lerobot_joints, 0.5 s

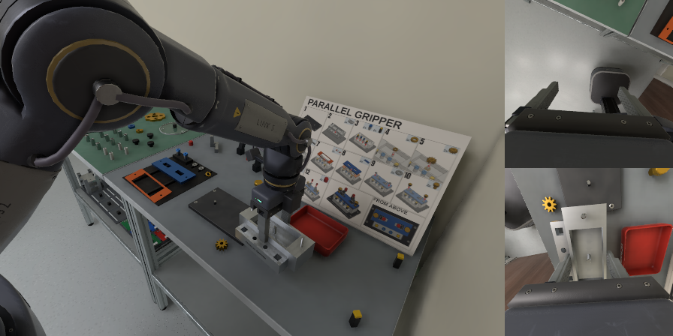R joints 28 34 1 78 -21 61 -85, 488 -464 87, 0 0 -100, 93 -38 0, 60. L joints -1 12 -3 93 -20 74 3, 434 296 230, 0 0 -100, 0 -100 0, 110. Torso joints 527. Base. Camera 93 -574 494, 78 33 -53, 41 -91 4
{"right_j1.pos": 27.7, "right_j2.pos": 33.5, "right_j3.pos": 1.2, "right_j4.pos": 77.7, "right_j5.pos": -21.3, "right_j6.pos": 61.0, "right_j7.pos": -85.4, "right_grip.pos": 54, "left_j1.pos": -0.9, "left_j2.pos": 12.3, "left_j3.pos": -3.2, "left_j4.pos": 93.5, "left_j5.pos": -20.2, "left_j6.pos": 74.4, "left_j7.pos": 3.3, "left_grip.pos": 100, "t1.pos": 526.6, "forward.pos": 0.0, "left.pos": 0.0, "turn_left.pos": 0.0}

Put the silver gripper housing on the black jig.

{"right_j1.pos": 15.7, "right_j2.pos": 39.9, "right_j3.pos": 2.4, "right_j4.pos": 75.5, "right_j5.pos": -23.8, "right_j6.pos": 61.8, "right_j7.pos": -75.3, "right_grip.pos": 45, "left_j1.pos": -0.8, "left_j2.pos": 12.2, "left_j3.pos": -3.2, "left_j4.pos": 93.6, "left_j5.pos": -20.1, "left_j6.pos": 74.3, "left_j7.pos": 3.2, "left_grip.pos": 100, "t1.pos": 527.1, "forward.pos": 0.0, "left.pos": 0.0, "turn_left.pos": 0.0}
